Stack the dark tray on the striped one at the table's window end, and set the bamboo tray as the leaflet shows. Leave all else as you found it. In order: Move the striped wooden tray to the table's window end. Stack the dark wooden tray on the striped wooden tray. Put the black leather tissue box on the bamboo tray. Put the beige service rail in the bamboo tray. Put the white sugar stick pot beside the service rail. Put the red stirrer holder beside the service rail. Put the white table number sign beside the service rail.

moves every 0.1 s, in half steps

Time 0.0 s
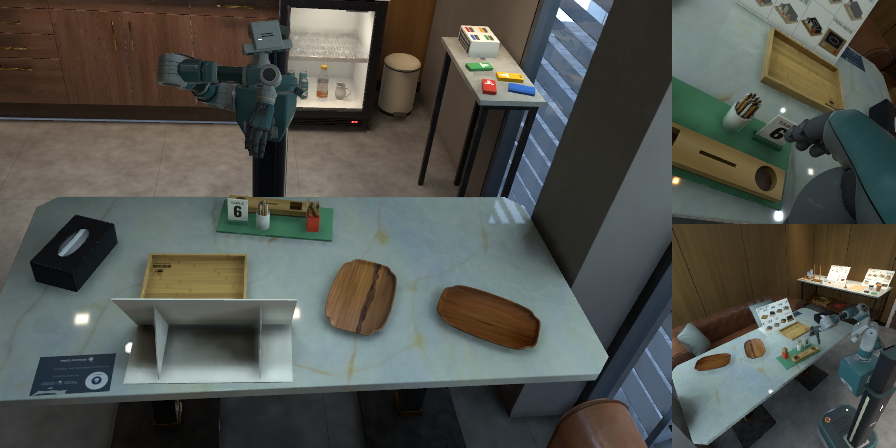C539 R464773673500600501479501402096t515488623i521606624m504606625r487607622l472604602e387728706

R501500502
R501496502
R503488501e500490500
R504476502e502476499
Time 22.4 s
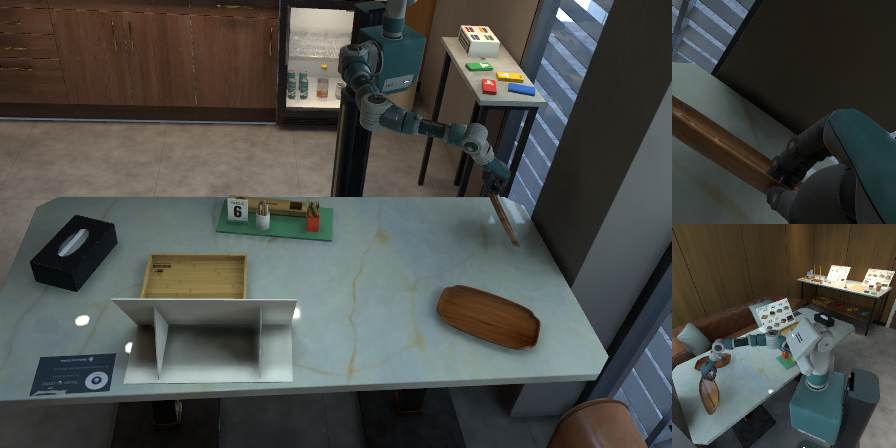C539 R651780642501600496600500507000t516541623i524553626m506554626r490543556l478541551e552733673

R509506525
R504500509500498500500t505527487
R501498504
hold
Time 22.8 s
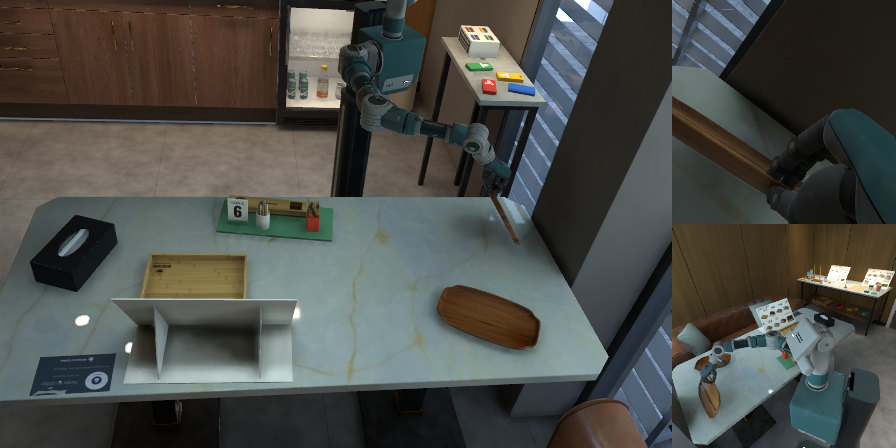C539 R652781645500600496600500510000t516541623i524553626m506554626r490543556l478541551e552733673

R499500503499500498500
R498516504
R495536503496500498500e494516499
R481542503496500498500e479518497
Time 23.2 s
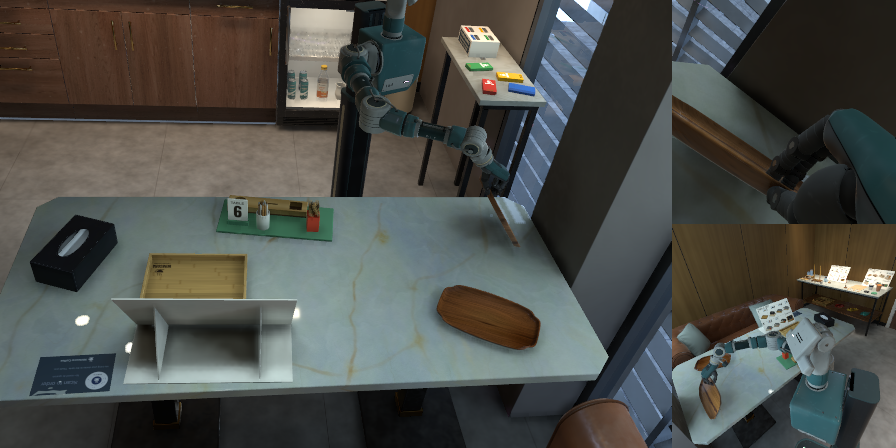C539 R651785645501600494600500510000t516541623i524553626m506554626r490543556l478541551e551735673

R462538501498500497500e461518495
R451532499500500493500
R450532497503500491500
R453534497505500489500
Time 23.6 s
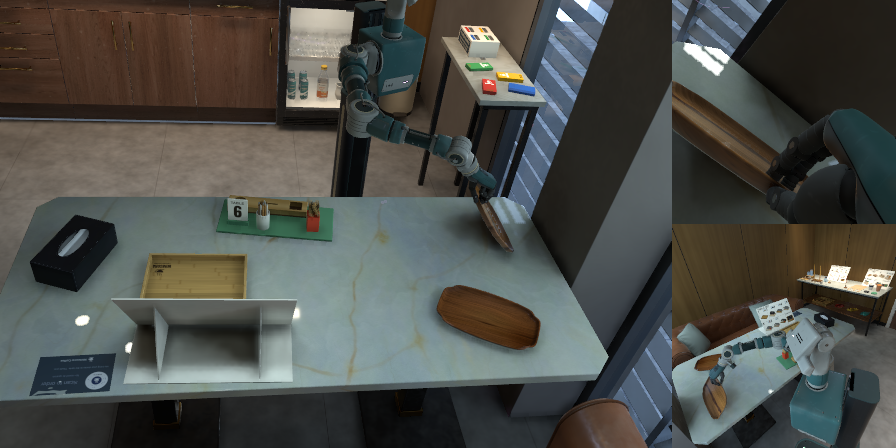C539 R642793644505600495599495510000t516540623i524553626m506554626r490543556l478541551e540739672

R456540498503498491500
R457542497502498489500
R460544498502500489500
R465546497503500491500
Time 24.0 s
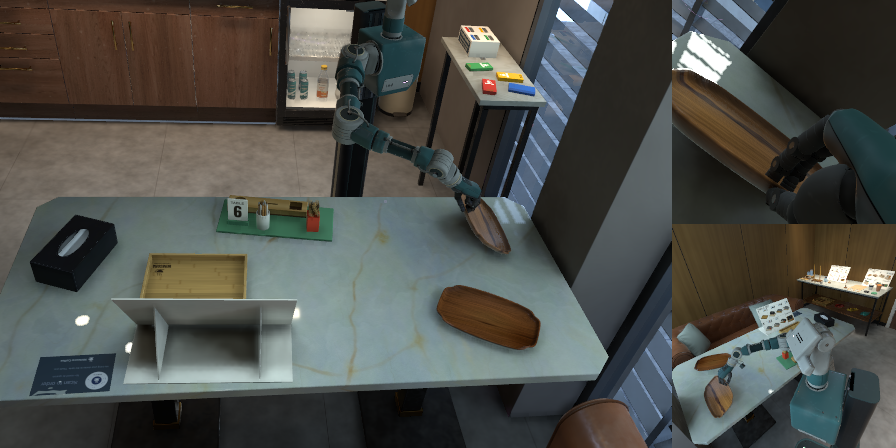C539 R633803643513599497599487510000t516540624i524552625m506553625r490543556l478541551e530747673

R468550499505498489500
R470550498503498491500
R474550498503500491500e483536514
R480546499503500491500t504530486i495481491m499484490e490532511
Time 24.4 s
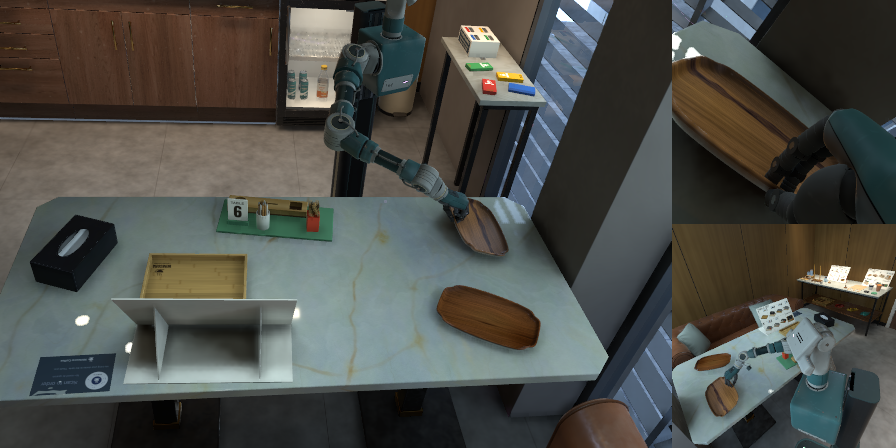C539 R627813642520598500597480511000t516538624i524552625m506552624r490543556l478541551e525755676

R484546501503500493500
R488542500501500494500t505532485i495482491
R491536501501498494500
R495522503t505533484m500486492
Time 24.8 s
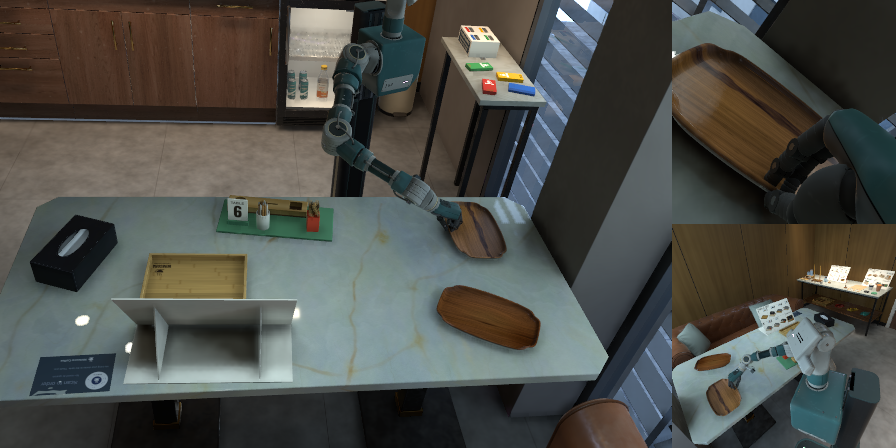C539 R625823642525597502596474511000t516537625i524551625m505550624r490543556l478541551e523762679

hold
hold
R499504503500500500500t503526489i496488494m501490494
Rt501509497i499496498m500497498
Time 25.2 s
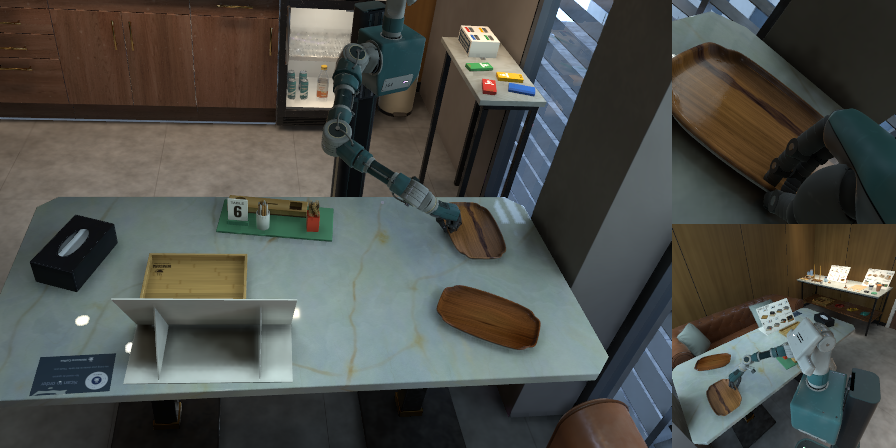C539 R624823642527596503596473511000t516537625i524551625m506550624r490543556l478541551e523763679

Rt500499500i500501500m499500500
Ri501501500m497500500
Rt500498500i500501500m500501500
Rt500497500i500502500m499502500
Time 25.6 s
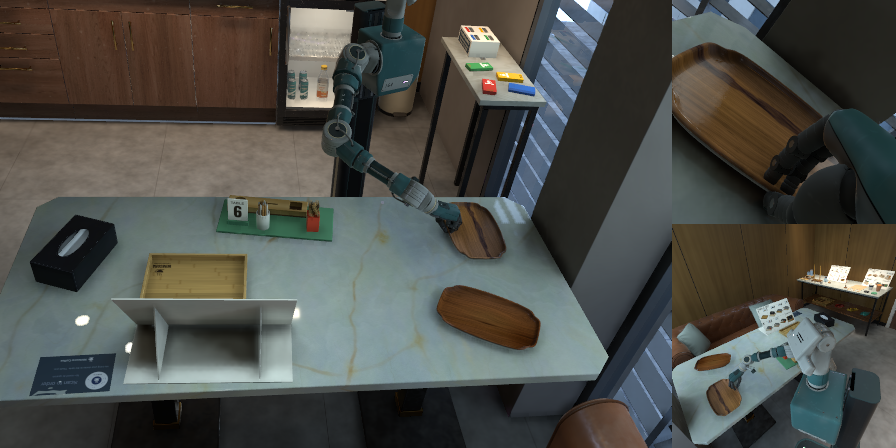C539 R624823642527596503596473511002t516536625i525553625m505553624r490543556l478541551e523763679

Rt500493500i500508500m499506500r500499501l500499501
Rt499487500i501513500m500514500r500500503l501498503
Rt499485500i499514499r500499504l501498505
Rt499485501i499507500m502508501r500499503
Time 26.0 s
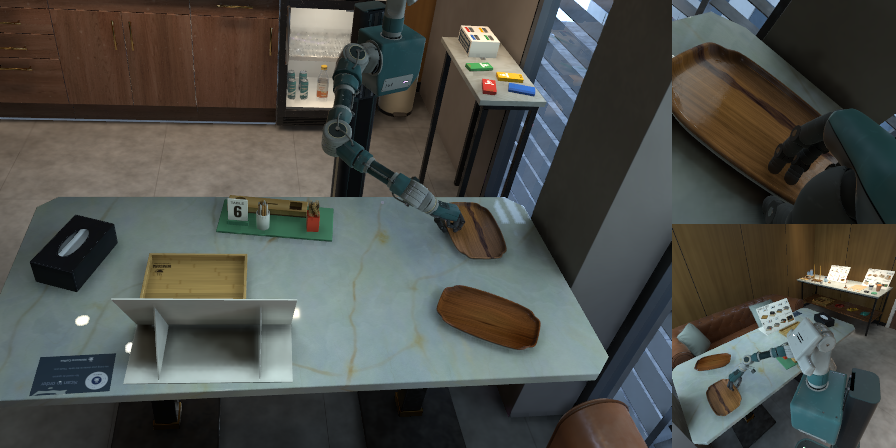C539 R625823642527596503596473511021t516530623i524567625m505566624r490542560l479539555e524763679

Rt499487501r500497504
R498504504t499489502r500498504l500500502
Rt499489501
Rt499490502r500500502l500500502
Rr500500502
Rt499491502l500500502
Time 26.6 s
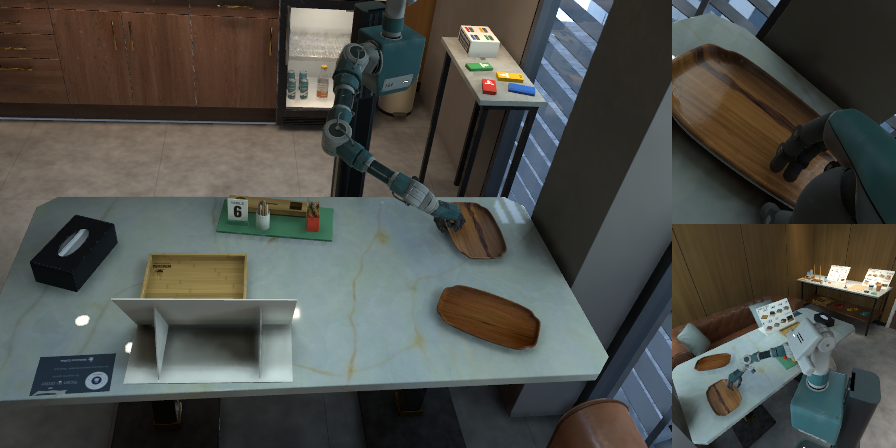C539 R625822642527596503596473511026t515526624i524567625m506567625r490540565l478539559e524763679

Rr500500502
R498504504t499494501
R498484504t500502500i500498499m500498499r500501499l501500500
R498456504t501509499i499495499m500496499r500500497l501500497
R501416502t501513497i499494499m500495498r500500497e484456487
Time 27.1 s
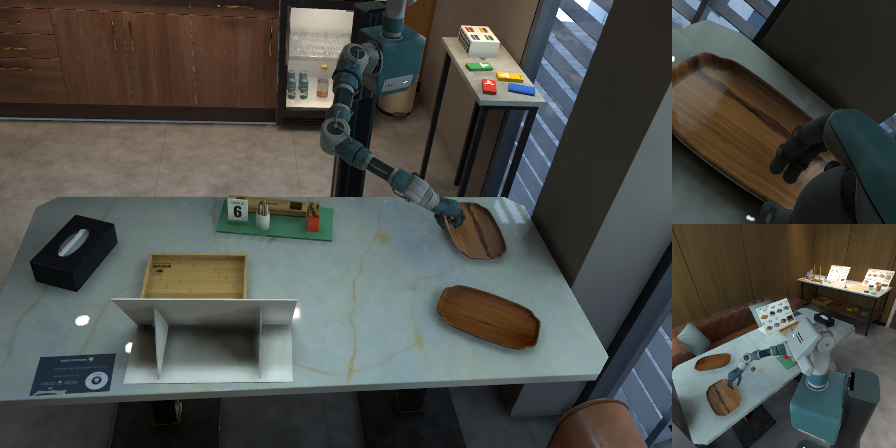C539 R624817642526596503596474511019t516530623i523564624m506564624r490540564l479539558e522761678

R501398504t500499501i500503501m500503501r500500501l500500501e483446485
R501410504r500500502l500500502
R501438504
R501468502r500500501l500500501
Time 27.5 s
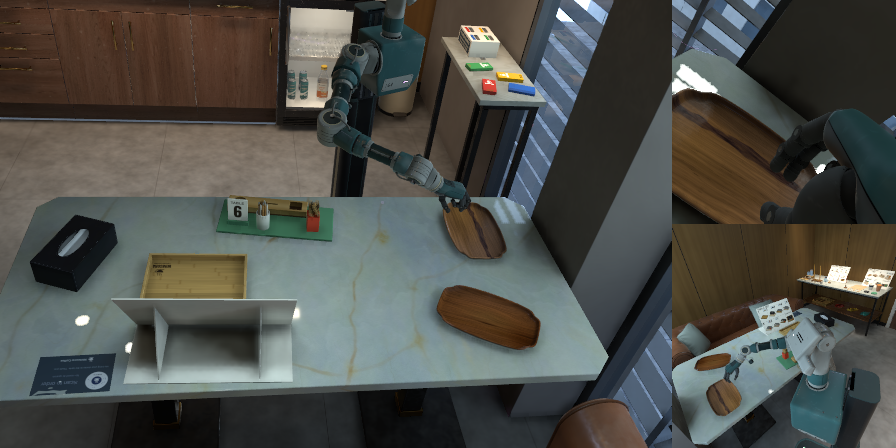C539 R624800642526596503596473511026t515526625i523568625m506568625r490540565l479539559e519752676

Rt500499500
R499498503
hold
hold
B504501498
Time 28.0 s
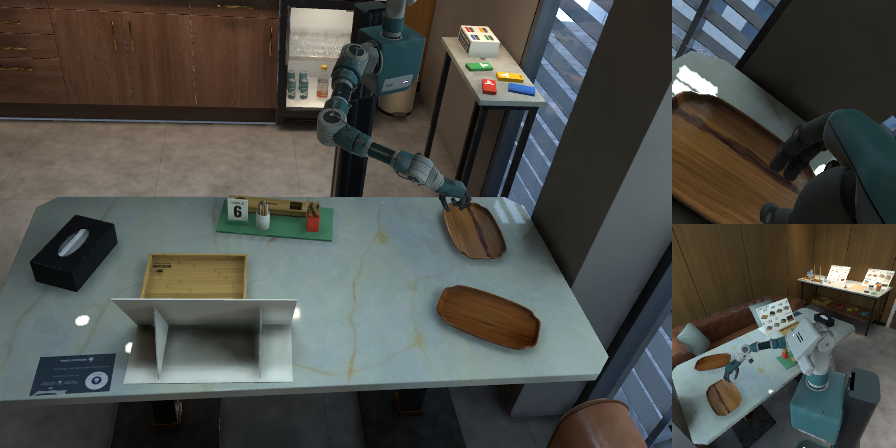C539 R624800642526596503596474511027t515526625i523568625m506568625r490540566l478539559e519751676

B512502495
B521503491
B529505488
B536507485
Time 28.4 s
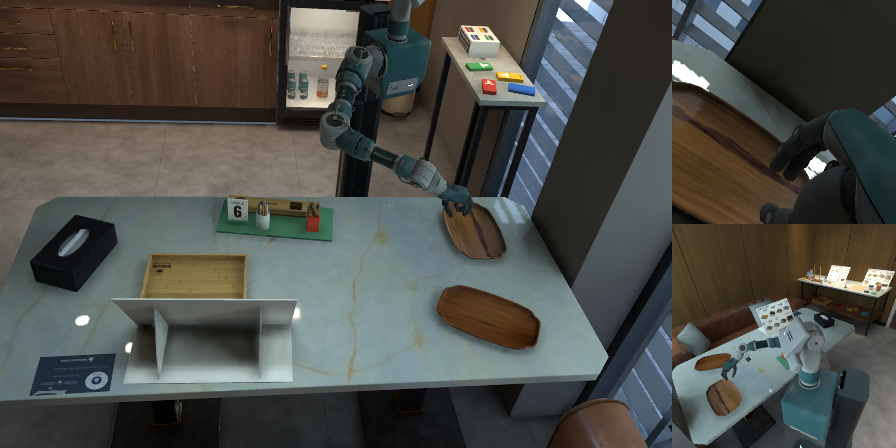C539 R626800633526596502596474508027t515526625i523568625m506568625r490540566l478539559e521751671

B542508482
B546508480
B549508479
B551509478
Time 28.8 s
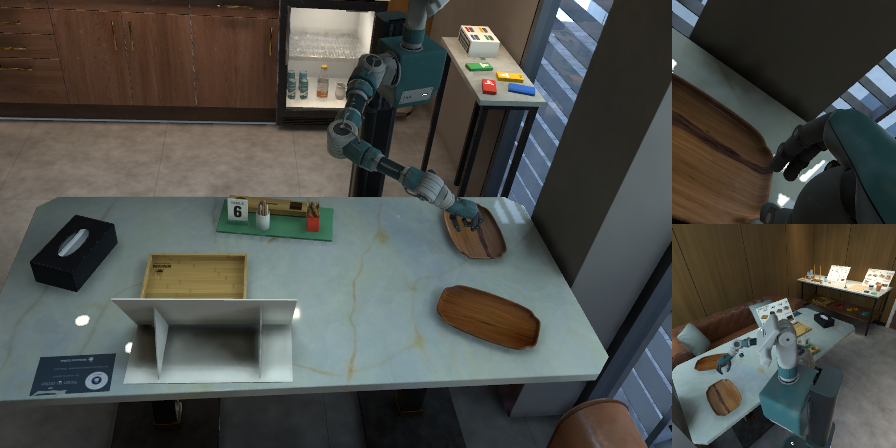C539 R630800614526596500596474502027t515526625i523568625m506568625r490540566l478539559e527751659

B553509477
B552509478
B549509479
B545508480
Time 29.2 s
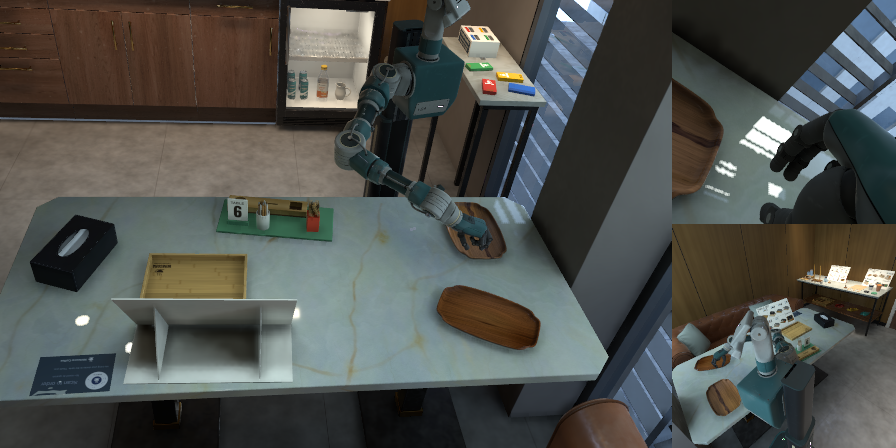C539 R632800593526596499596474496027t515526625i523568625m506568625r490540566l478539559e533751644

B541507482
B535506485
B528505488
B521504491
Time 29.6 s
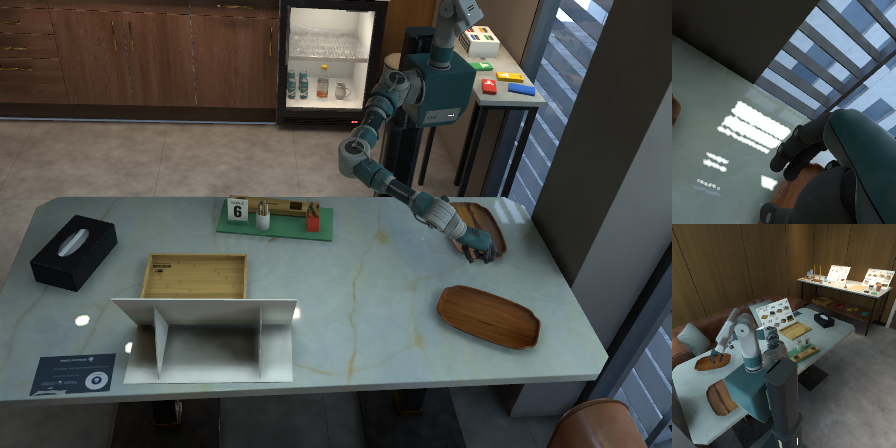C539 R633800580526596498596474492027t515526625i523568625m506568625r490540566l478539559e536751634

B512503495
hold
hold
hold
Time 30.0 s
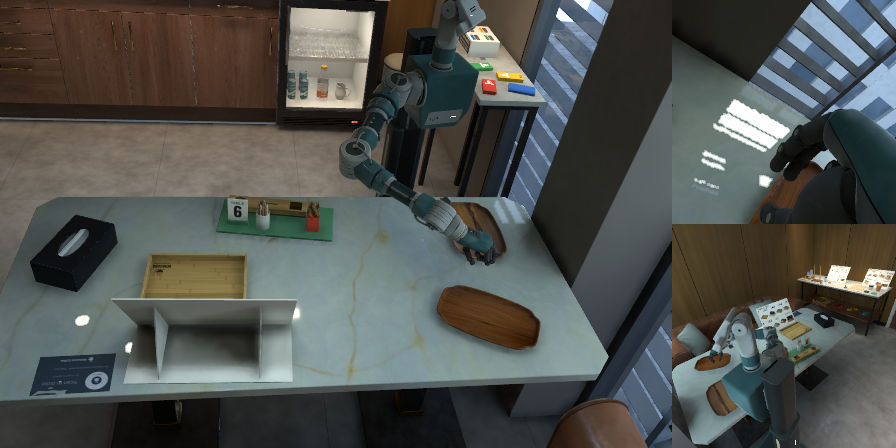C539 R633799578526596497596473492027t515526625i523568625m506568625r490540566l478539559e536751632

hold
hold
hold
hold
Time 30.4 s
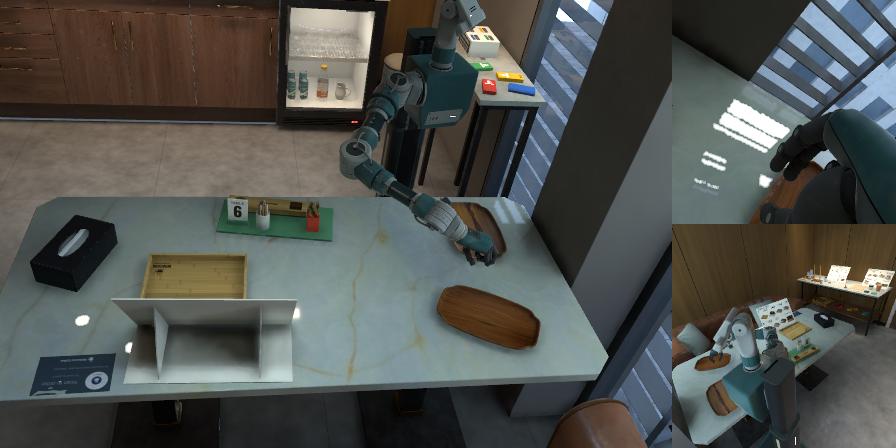C539 R633800577526596497596474492027t515526625i523568625m506568625r490540566l478539559e537751632

R504500502500510500500
R508504497500522500500
R511508495500534500500
R514510493500544500500
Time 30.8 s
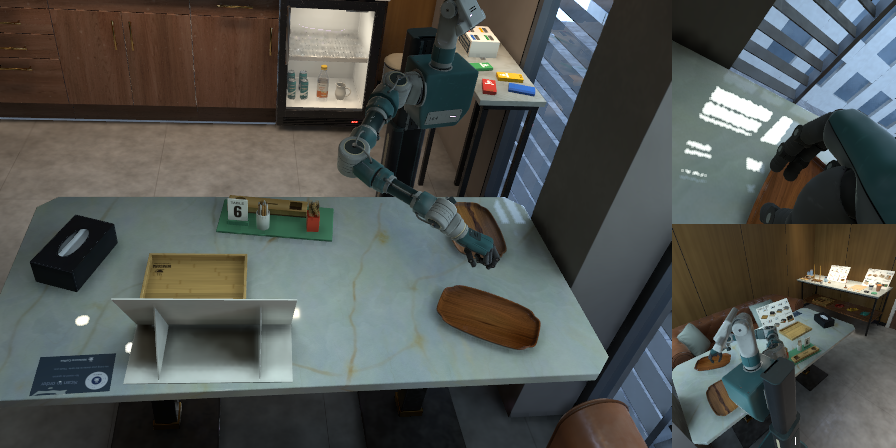C539 R635801576525597493593474474027t515526625i523568625m506568625r490540566l478539559e535750632

R514508493498546501500
R516508495500544500500e504486495
R516508495500546500500e509512499
R517512493500548500500
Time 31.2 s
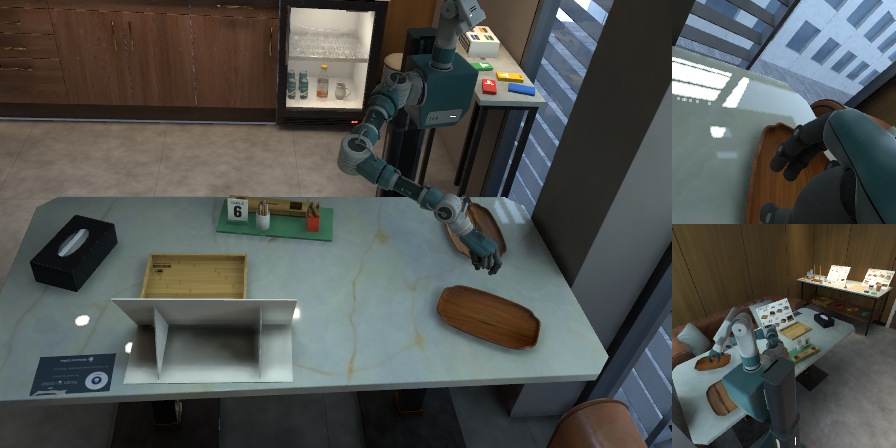C539 R638803574521597485579474445027t515526625i523568625m506568625r490540566l478539560e536747631

R518510491500552500500
R518510491500554500500
R517510489498554501500
R517510489497554499500
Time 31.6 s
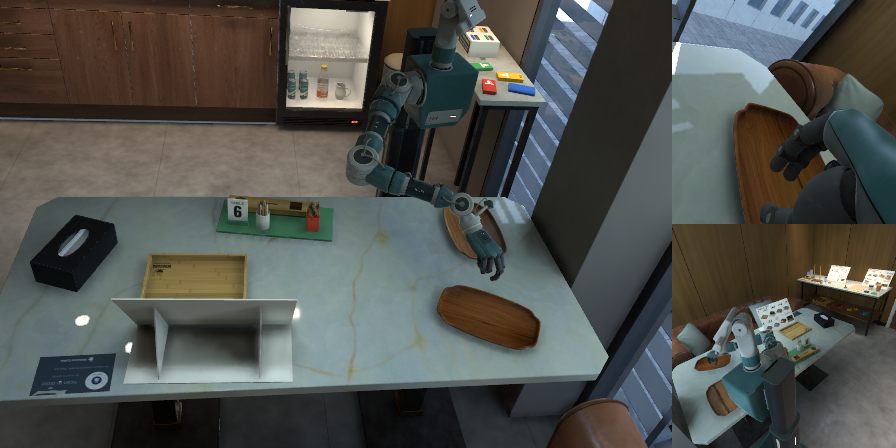C539 R641806571514597478553474419027t515526625i523568625m506568625r490540566l478539560e542756631

R518510488499554498500
R518512488500554500500e568526491
R518514491501554502500
R518512491499554503500
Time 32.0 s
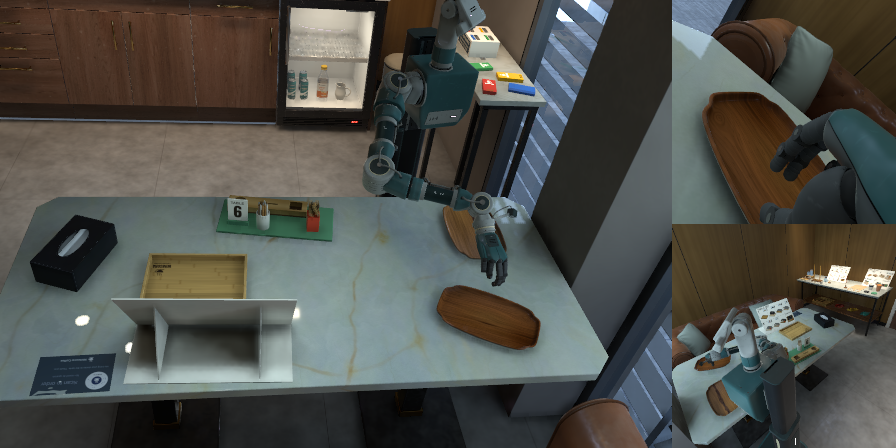C539 R645808568506597474518474405027t515526625i523568625m506568625r490540566l478539560e556763630

R517512489501554502500
R517512489501554502500
R518514491501554502500
R516514492501552502500e594498505
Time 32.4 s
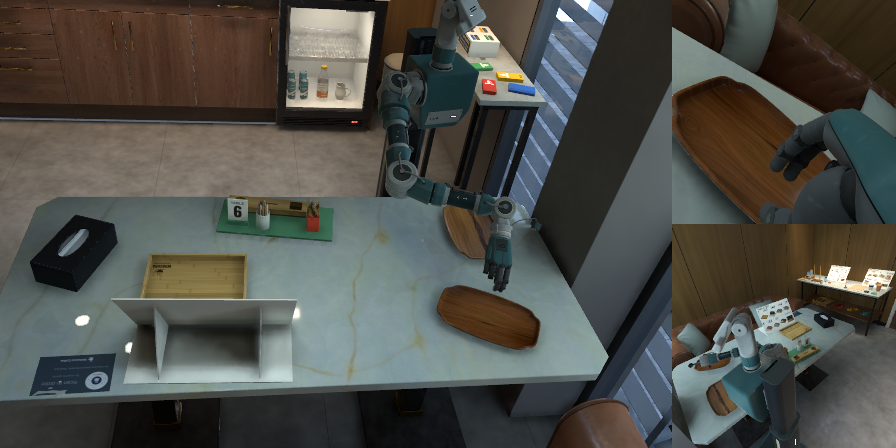C539 R647811566497597474485474405027t515526625i523568625m506568625r490540566l478539560e574766630

R514510493501544502500e582486504
R509504496498532501500e563488504
R506502498498518501500
hold
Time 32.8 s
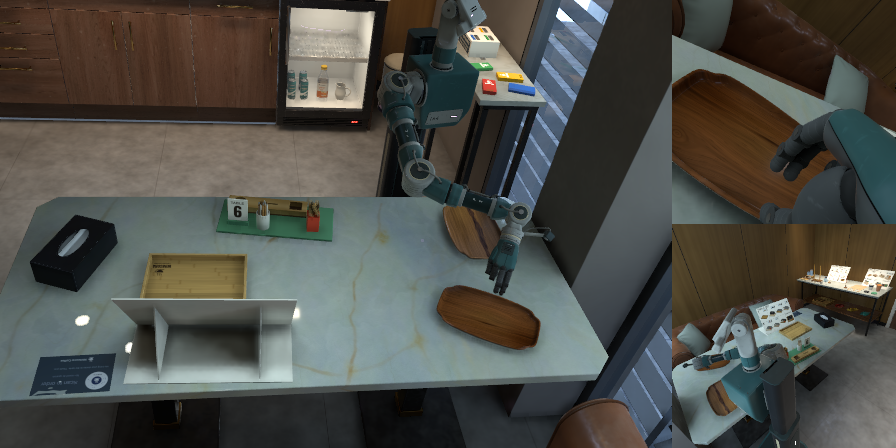C539 R649812564490597476462474411027t515526625i523568625m506568625r490540566l478539560e587764632

R501498502500502500500
hold
hold
R497522507
R492546510499498503500
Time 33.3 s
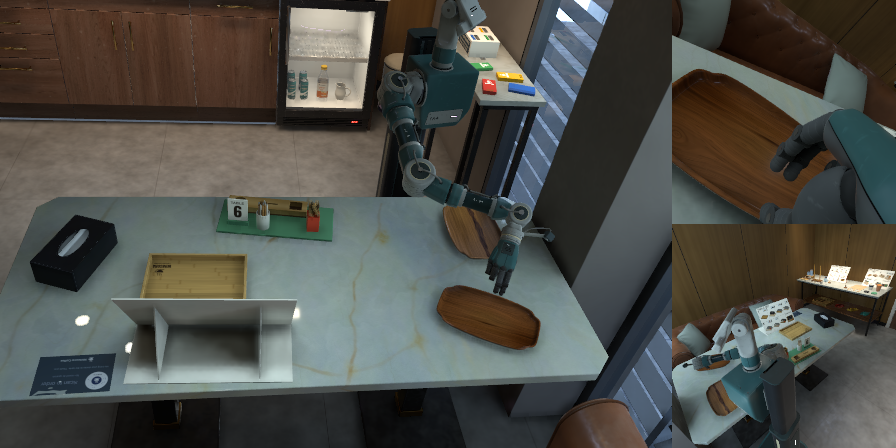C539 R649814564490597476461474412027t515526625i523568625m506568625r490540566l478539560e587765632

R494556509
R499548506500500500500
R502530503
hold
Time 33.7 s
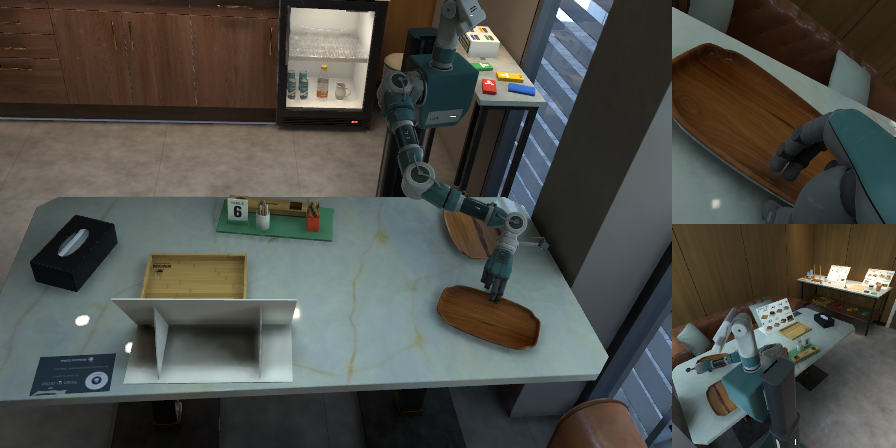C539 R649822565490596476462474411025t515528624i523568625m506568625r490540566l478539560e588769634

hold
Rt501500501i500497500m500497500
Rt501502501i500495500m500495500
Rt501502501i500495500m500495500
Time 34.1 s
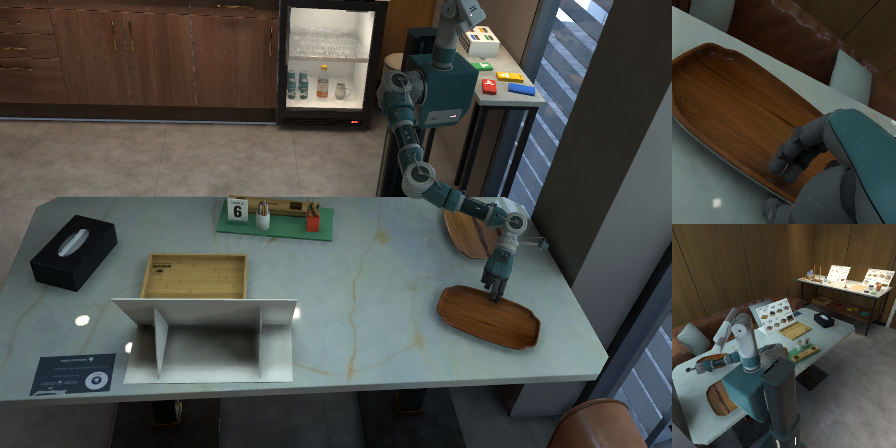C539 R649823565490597476462474411018t515531624i523564626m506565626r490540566l478539560e588769634

Rt500503501i500495500m500495500
Rt500502501i500495500m500495500
Rt500503501i500495500m500494500
Rt500503500i500494500m500494500
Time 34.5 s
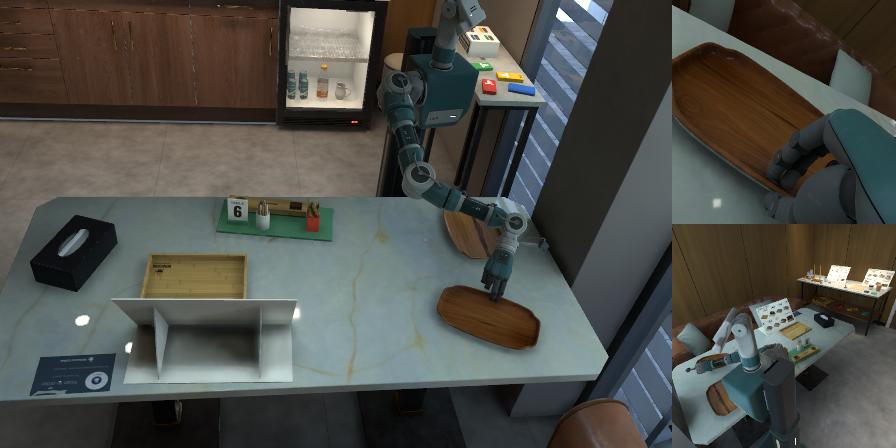C539 R649823565490597476462474411007t515536624i524559626m506559626r490540566l478539560e588769634

Rt500504500i500494500m500494500
Rt500499500i500494500m500494500
Ri500494500m500493500
Rt500508498i499497499m499496498
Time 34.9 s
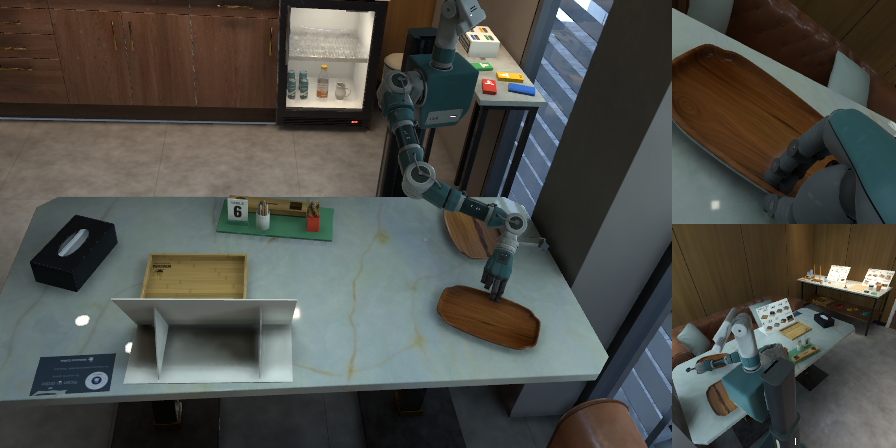C539 R648822565489596475462473412005t515534625i524552626m507555627r490540566l478539560e588769634

Rt502522492i498492496m499491495r500501498l500500498
Rt504534484i496486492m498485490r500500497l501500497
Rt504535482i496484490m499485491
Ri496481490m500487493r500500497l501501497
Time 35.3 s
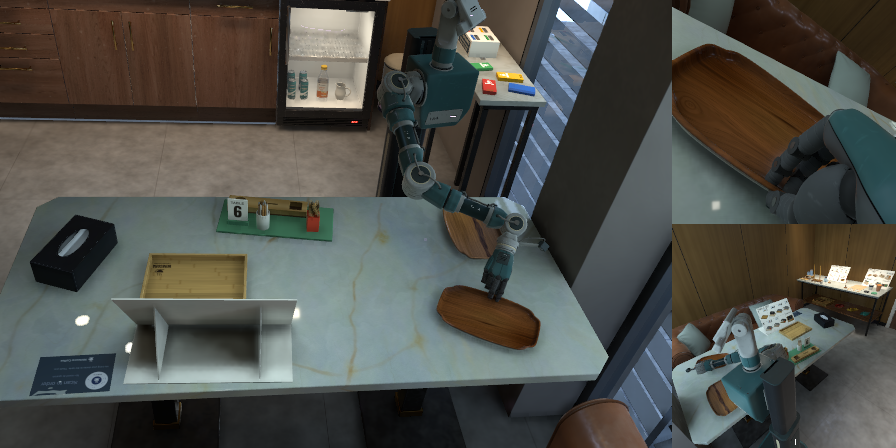C539 R649823565489596475462473412000t515538624i523552625m503552624r490540563l479539557e588769634

Rt505534483r500500497
Ri496483492l501501498
Rr500500497l500500498
hold
R497502502r500501497l500500498
R494486499506500498500
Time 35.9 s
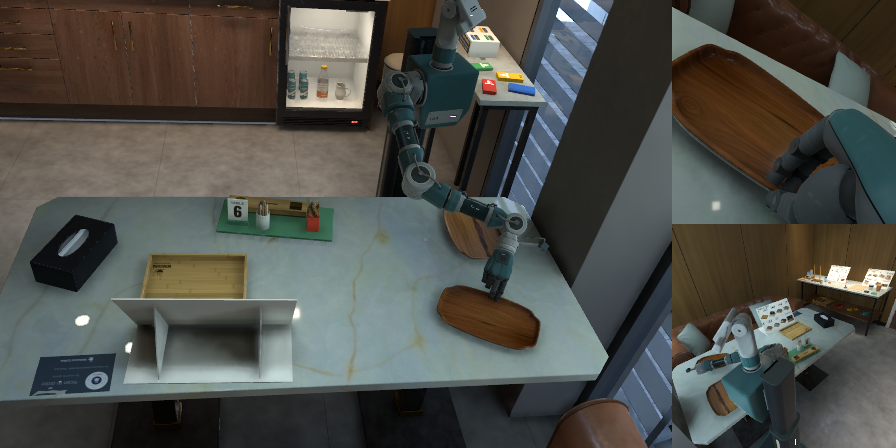C539 R649823565490596475462473411000t514539624i522552625m504552624r490540559l479540553e588769634

R493464493511500498500
R491438487511500495500t504534483r499501498l500501499e488464479
R491422482514500493500
R488420474517500493500
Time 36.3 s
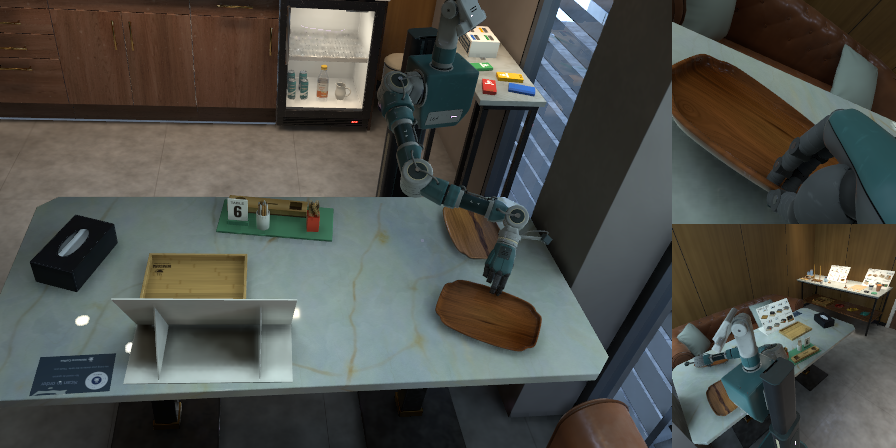C539 R647812562493598483462482410000t514539624i521553625m504553624r490542557l479541552e585763631

R485422467517500493500i498481491r500502499l500501499
R483428459516500495500
R480432455514500493500
R482430462513500494500t504531484i498480490m501485492
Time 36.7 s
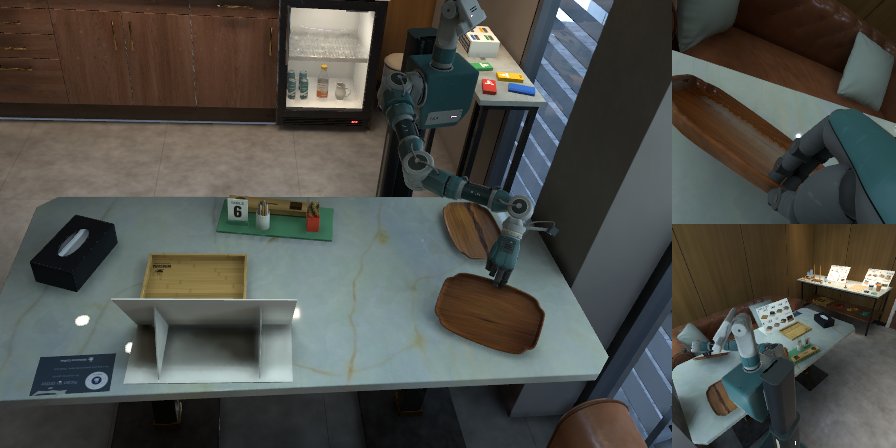C539 R644799555496600494461493408000t514540624i521553626m504554625r490543556l478542551e586754627

R486428471509500496500
R493434486
R498448497t503529485m501483490
R499470503
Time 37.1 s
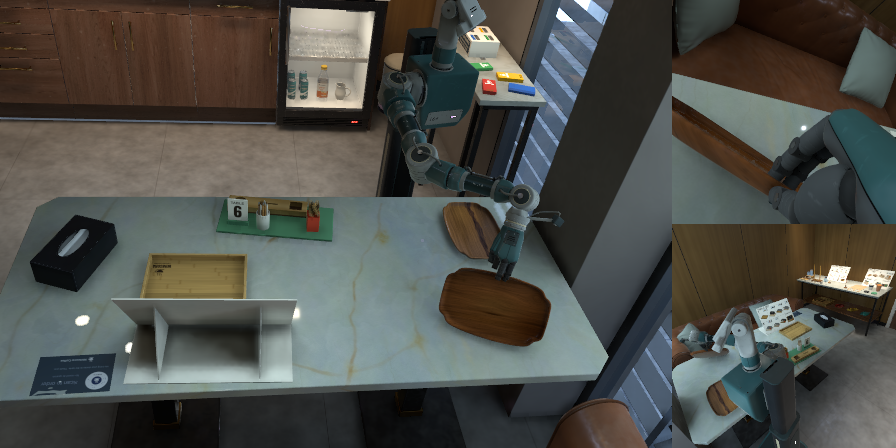C539 R642785549499600500461500408000t514542623i522554626m504555627r490543556l478542551e587746626

hold
hold
R501498502
hold
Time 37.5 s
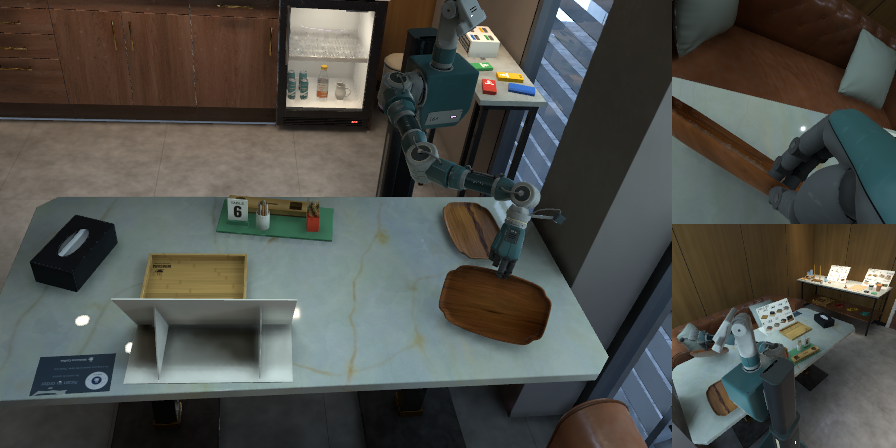C539 R641784549499600500461500408000t514542623i522554626m504555626r490543556l478542551e587746626

hold
R502486518497492499500
R504478536497480499500e460504493
R504476557500466500500e441510493
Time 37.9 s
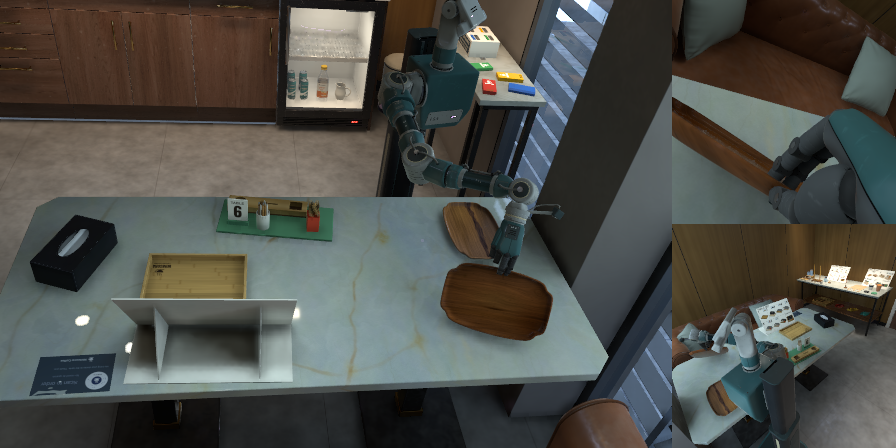C539 R642781552499600499467499406000t514542623i522554626m504555626r490543556l478542551e583746625

R508480574500456500500t503528486i496478489m500482488e431518497
R509484583500450500500e431520500
R509486587500446500500
R509488587500446500500i495480490m497482489
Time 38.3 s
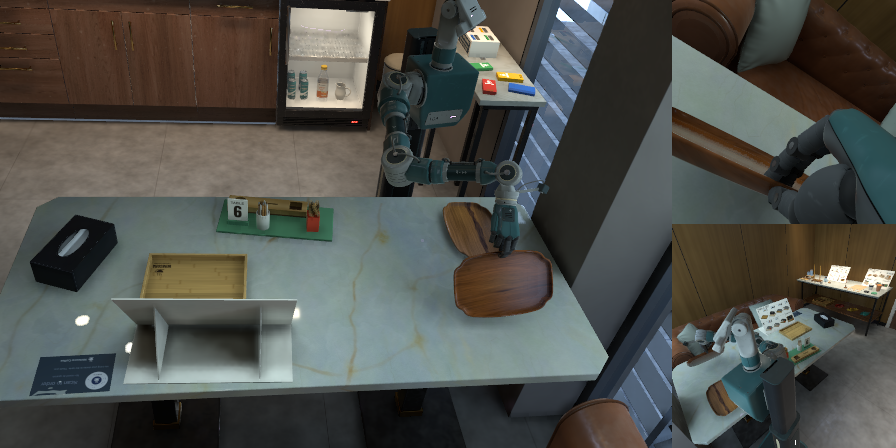C539 R643778569500600499502499400000t514542623i525552625m509556626r490543556l478542551e568750625

R510490589500446500500
R509490587500446500500
R509490587500446500500t506527487m497479488
R511488586500446500500e459502507
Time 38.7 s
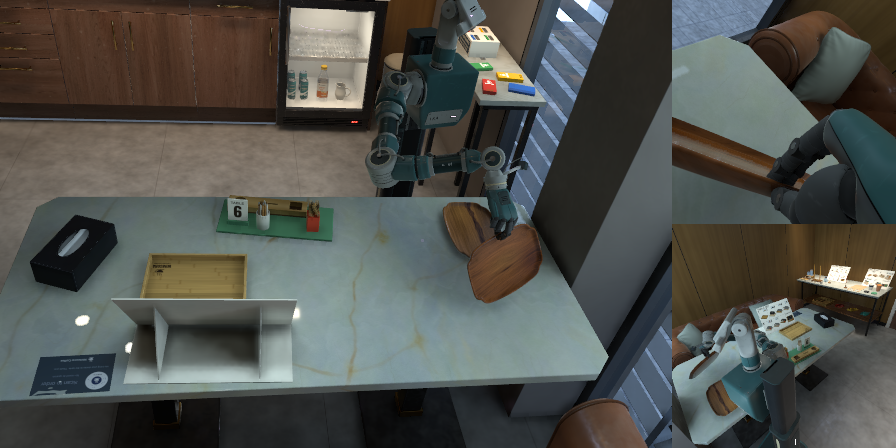C539 R644777587500600499540499408000t512542623i522553625m507557627r490543556l478542551e557753626

R511490586500446500500
R511490586502446499500
R509490587503446501500
R511490586500446500500
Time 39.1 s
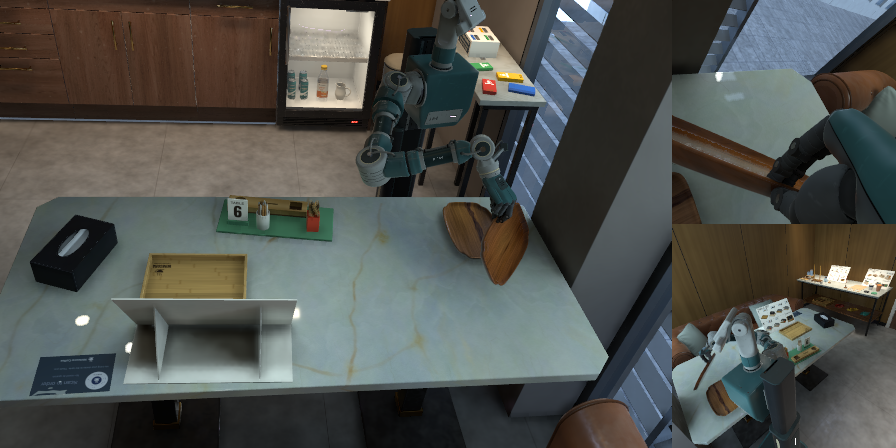C539 R646775605499600499572500431000t512542623i522553625m507556627r490543556l478542551e551754628

R511490586500446500500
R511490586502446499500
R511490586502446499500t507527487i497480490m498479487
R509494587502446499500
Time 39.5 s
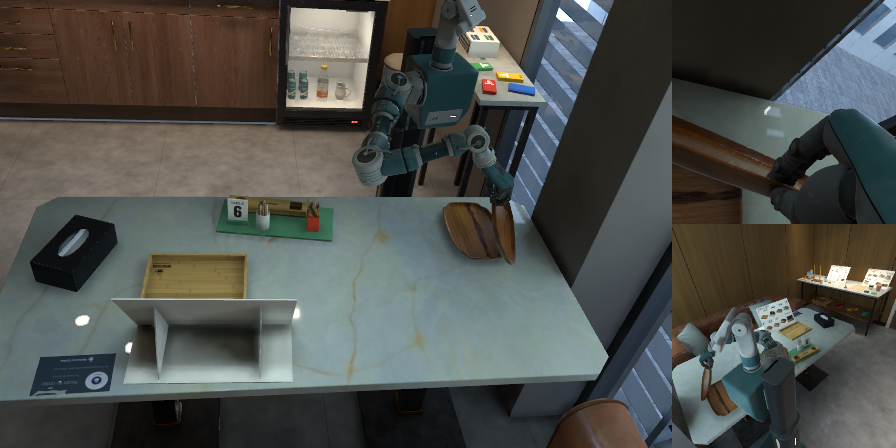C539 R648774623500600499593500464000t512542623i522553625m507556627r490543556l478542551e549755629

R509498587500446500500
R510502584500448500500
R510508577502452499500
R508518559502464499500t508527487i496481490e504510502
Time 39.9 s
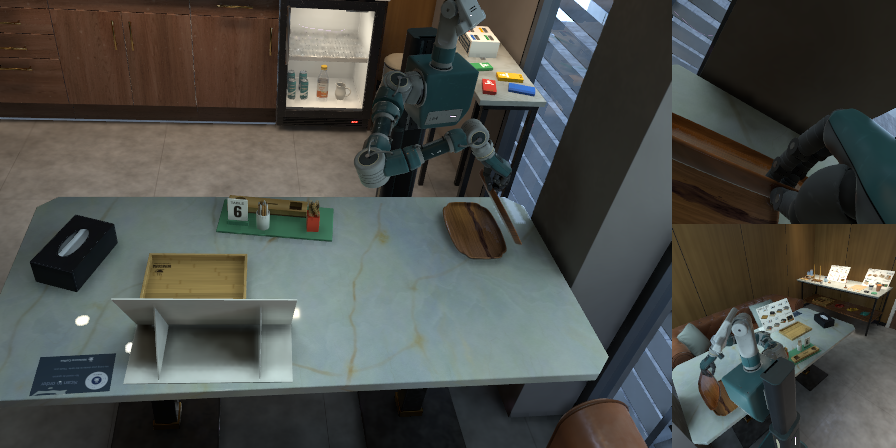C539 R649774640500600499600500501000t512542623i523553625m505556627r490543556l478542551e550756629

R505524537502476499500
R502516518
hold
R502498503500500500500
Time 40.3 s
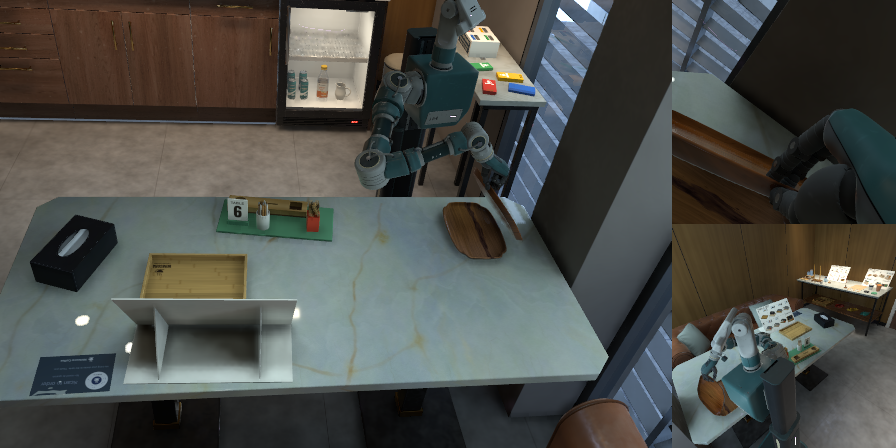C539 R650778645500600500599500512000t513542623i523553625m505556627r490543556l478542551e550758629

hold
R502500503500502500500
R501508502499510498500
R501520502499516498500
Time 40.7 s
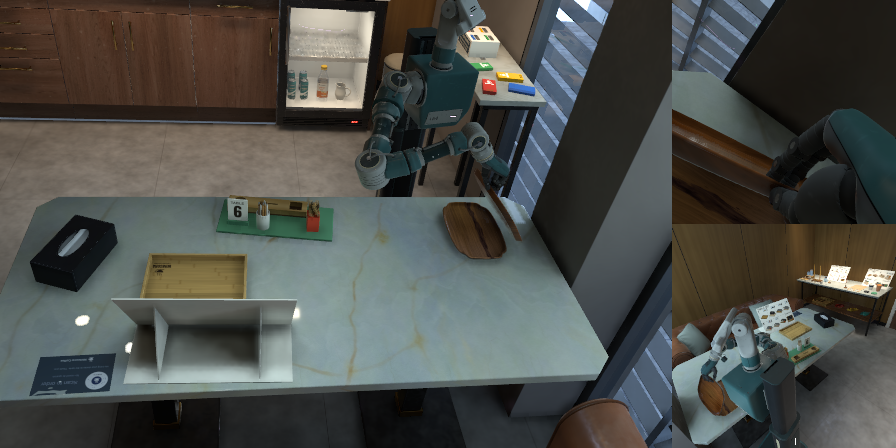C539 R650779645500600499600500509000t513542623i523553625m505556626r490543556l478542551e550758629

R496528501499520498500
R488532500499522498500t508527487i496480489m499479486
R474534500498512494500
R458536499499502491500
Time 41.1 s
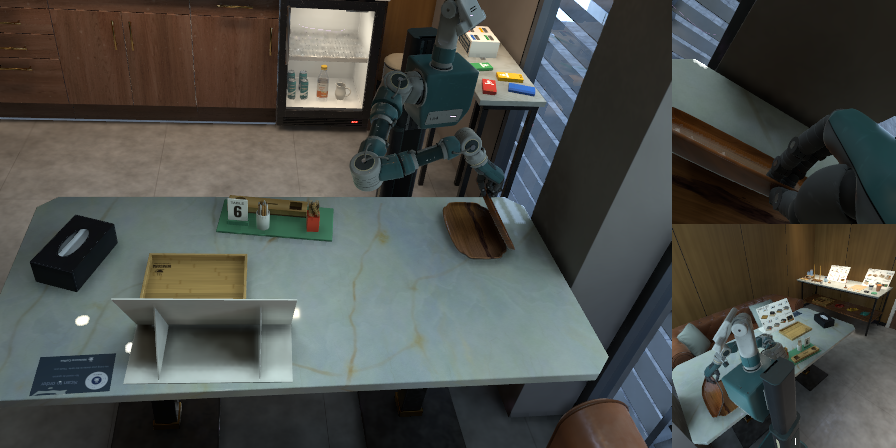C539 R647786644502600499600498496000t513541623i523553625m506556626r490543556l478542551e545762633

R451538499501498490500
R454540499501496490500
R460544498500496488500
R463546498500496488500
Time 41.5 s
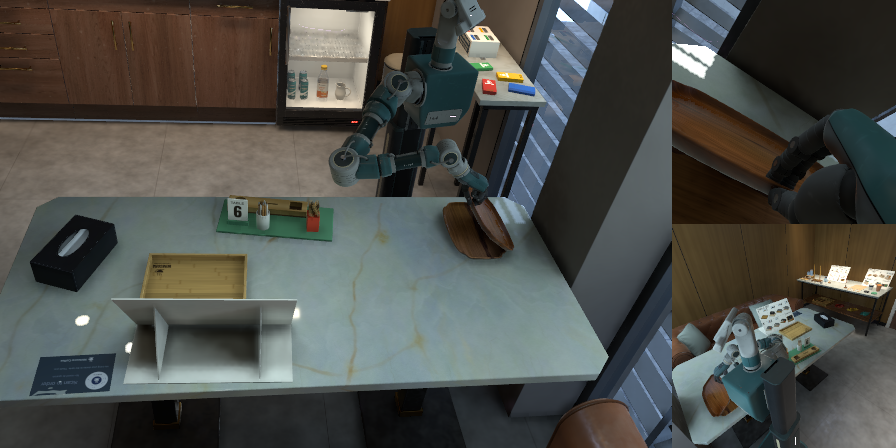C539 R637795643509600499600491499000t514541624i523552625m507555625r490543556l478542551e529765641

R466550499501496490500
R468552499501496490500t508529486i496481491m498481489
R473554499501496490500
R476554499501496490500
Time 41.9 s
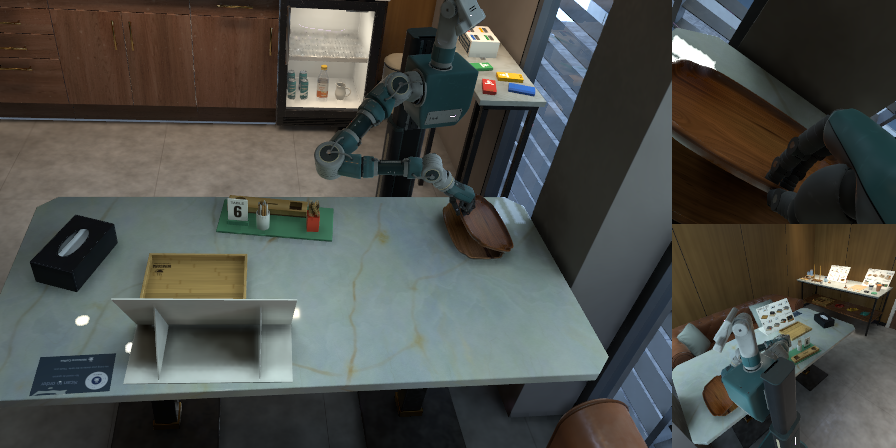C539 R631806643517598500598483502000t514539624i523552625m506553625r490543556l478542551e518766650

R480552499501496490500
R486548500500496493500t508532484m498483490
R491544501501498494500
R494538502501498494500
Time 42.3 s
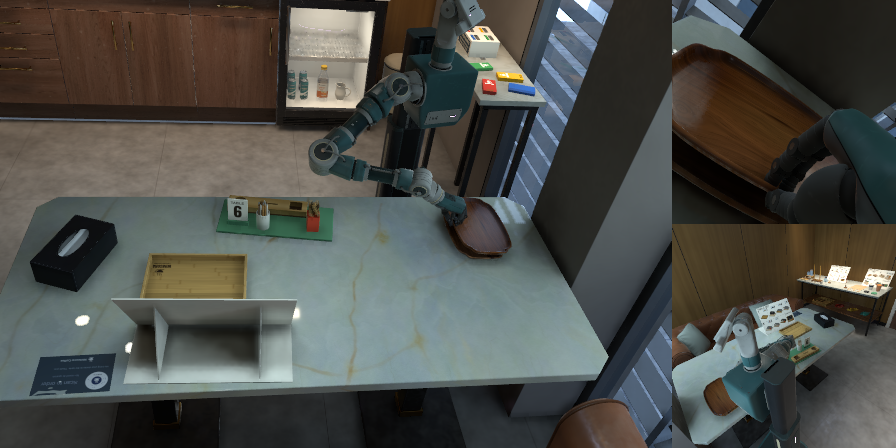C539 R627816642524597501597476504000t515538625i523551625m507552624r490543556l478542551e514767655

R495524503
Rt507534483i496484491m498485491
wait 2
Rt504518493i498491496m499492496
Rt501500500i500500501m501500500
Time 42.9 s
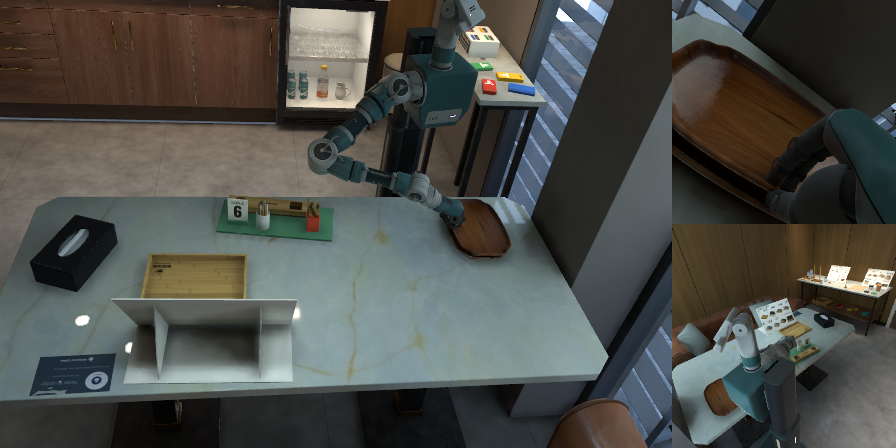C539 R627819643526597502596474505000t515538625i523552625m506553624r490543556l478542551e513768656

Rt500499500i500501500m501501500
Rt500498500i500501500m501501500
R498506501t500497500i500501499m500501499
Rt500496500i500502499m500502499
Rt500489500i501510500m500509500r500498504l500499503
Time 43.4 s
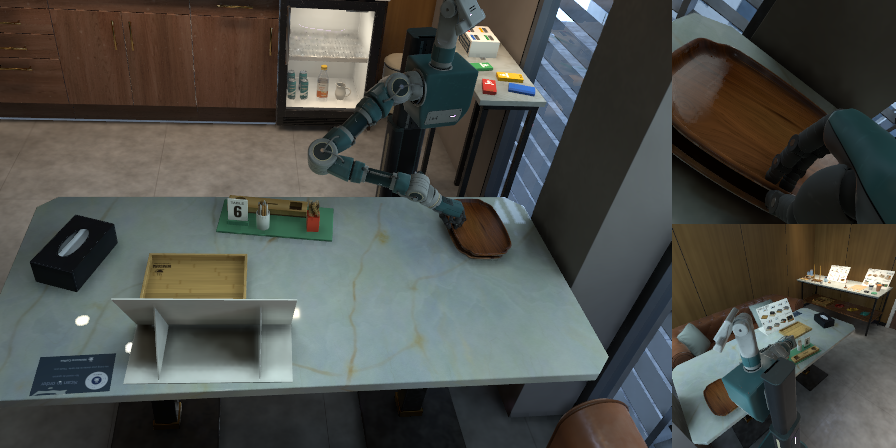C539 R627819642525597502597474505002t515538624i523555625m507556624r490543556l478542551e513768656

Rt500484501i501515500m500513501r500499503
Rt500482501i500515500m499511501r500498507l501498506
Rt499481502i500506501m499505501r500500504l500499503
Rt499482502i500500501r500500504l500500503
